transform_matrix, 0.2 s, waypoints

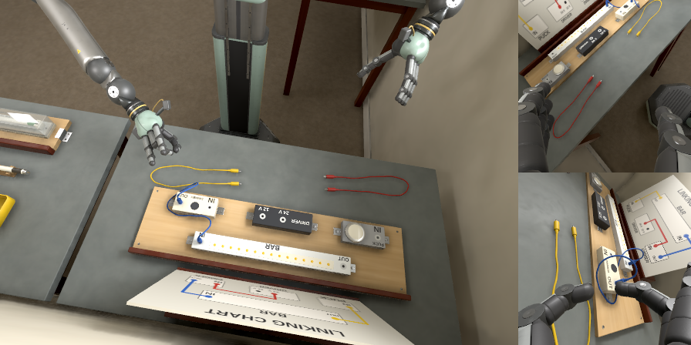R 536 -77 976, 52 76 -40, 67 -7 74, 23, tips 0 -21 129, 23 100 131, 0 19 131, -23 100 132. L 300 482 1147, 56 -39 -73, -74 -64 -23, 126, tips 0 76 145, 23 -74 147, 0 -74 147, -23 -74 147. Base. Camera 937 195 1722, -46 -2 -89, -16 99 6
right matrix: -0.537 0.668 0.516 0.536 0.648 -0.066 0.759 -0.077 0.541 0.741 -0.397 0.976; gripper: 0.023; thumb: 0.000 -0.021 0.129; index: 0.023 0.100 0.131; middle: 0.000 0.019 0.131; ring: -0.023 0.100 0.132
left matrix: 0.380 -0.735 0.562 0.300 -0.665 -0.639 -0.386 0.482 0.643 -0.227 -0.732 1.147; gripper: 0.126; thumb: 0.000 0.076 0.145; index: 0.023 -0.074 0.147; middle: 0.000 -0.074 0.147; ring: -0.023 -0.074 0.147
base: 0.000 0.000 0.000

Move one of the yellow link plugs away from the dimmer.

right matrix: -0.754 0.484 0.445 0.513 0.600 0.231 0.766 -0.060 0.268 0.844 -0.465 0.986; index: 0.023 0.103 0.129; middle: 0.000 0.019 0.130; ring: -0.023 0.104 0.128
left matrix: 0.379 -0.735 0.562 0.300 -0.666 -0.639 -0.385 0.483 0.642 -0.228 -0.732 1.147
